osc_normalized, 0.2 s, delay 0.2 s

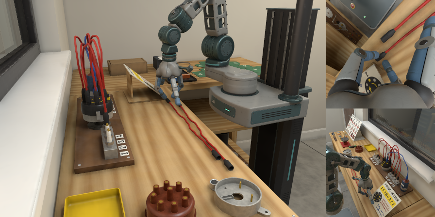R 334 -128 896, -1 -7 -100, 100 -8 0, 19, tips 0 -18 157, 124 0 138, 0 19 158, -124 0 138. Base. Camera 755 963 1283, -32 -88 -36, -94 34 -2

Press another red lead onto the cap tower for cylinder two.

[0.002, 0.002, -0.044, 0.000, 0.000, 0.000, 0.77, 0.000, 0.000, 0.000, 0.000, 0.000, 0.000, 0.000, 0.000, 0.000, 0.000, 0.000, 0.000, 0.000, 0.000, 0.000]
